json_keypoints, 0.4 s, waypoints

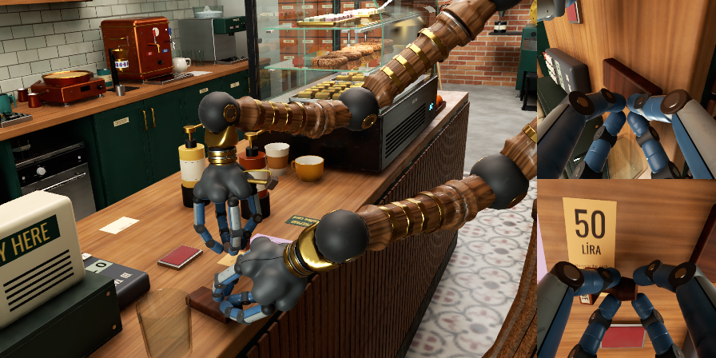R 814 -95 68, 1 9 -100, 100 7 2, 27, tips 0 -23 179, 24 0 179, -1 23 179, -23 0 178. L 852 69 44, 57 -55 -61, -80 -19 -57, 10, tips 0 15 179, 15 0 179, 0 -15 179, -15 0 179. Camera 969 877 579, -23 -91 -35, -96 26 -5
{"right": {"points": [812.6, -105.5, 188.0, 790.6, -96.4, 68.0, 837.5, -93.0, 68.9], "thumb": [0.0, -23.3, 179.2], "index": [24.4, -0.3, 179.0], "middle": [-0.8, 23.3, 179.3], "ring": [-23.1, 0.1, 178.4]}, "left": {"points": [783.7, 135.1, 117.4, 839.8, 65.9, 35.7, 863.4, 71.4, 52.5], "thumb": [0.0, 14.6, 178.7], "index": [14.6, -0.1, 179.1], "middle": [0.1, -14.6, 179.2], "ring": [-14.6, 0.0, 178.8]}}

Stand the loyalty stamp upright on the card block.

{"right": {"points": [806.8, -123.0, 207.3, 808.7, -83.5, 92.9, 839.9, -80.0, 99.1], "thumb": [0.0, -12.4, 173.3], "index": [8.5, -0.2, 171.1], "middle": [0.2, 6.5, 171.4], "ring": [-9.2, -0.8, 171.5]}, "left": {"points": [784.3, 134.4, 112.9, 838.5, 64.9, 29.8, 864.9, 71.0, 48.5], "thumb": [0.0, 18.9, 180.3], "index": [14.4, -0.2, 179.1], "middle": [0.1, -14.4, 179.2], "ring": [-21.7, 4.0, 182.3]}}
